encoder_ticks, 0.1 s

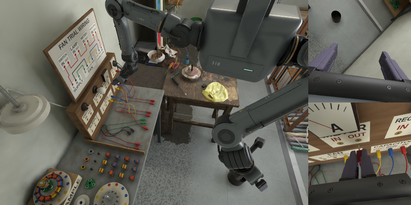R joints 6 108 -99 116 17 -51 -20, 62 -704 215, 12 -70 -71, -99 -17 0, 12. L joints 120 -5 -139 89 -75 41 123, 457 153 387, -22 48 -85, 67 71 22, 94. Torso joints 606. Camera 771 -65 1040, -59 -28 -76, -39 92 -4
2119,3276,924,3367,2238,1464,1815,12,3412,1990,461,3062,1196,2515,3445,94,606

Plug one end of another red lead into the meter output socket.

2120,3276,924,3367,2236,1466,1817,0,3412,1990,461,3062,1195,2515,3445,94,606
